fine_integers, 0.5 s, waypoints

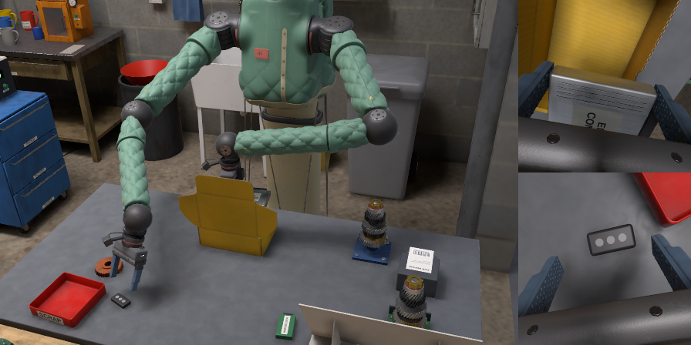R 1082 -218 902, 42 -17 -89, -36 -93 0, 92. L 665 -1 988, 0 1 -100, -99 -10 -1, 100. Base. Camera 2141 637 2032, -81 -29 -51, -32 95 -4
108199,-21762,90216,29219,-5516,7003,9207,66502,-105,98849,-23245,20934,114,9972,0,0,0

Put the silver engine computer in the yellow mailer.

108187,-21817,90231,29218,-5515,7005,9207,68017,-4610,96110,-22194,22252,134,8971,2,-3,-2
